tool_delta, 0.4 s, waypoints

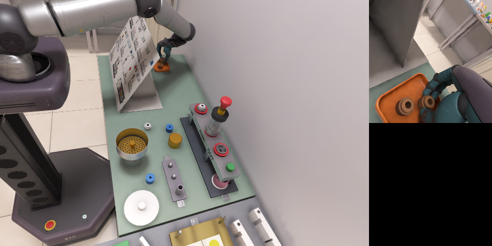R 5 641 978, 0 100 0, -71 0 70, 19, tips 15 29 124, 25 63 125, 6 65 125, -10 43 56, -22 42 51. Base. Camera 1476, 15 75 64, 98 -19 0

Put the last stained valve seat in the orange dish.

R500500508500500499509t500495500i500506500m500505500r500500500l501499500 B500500500
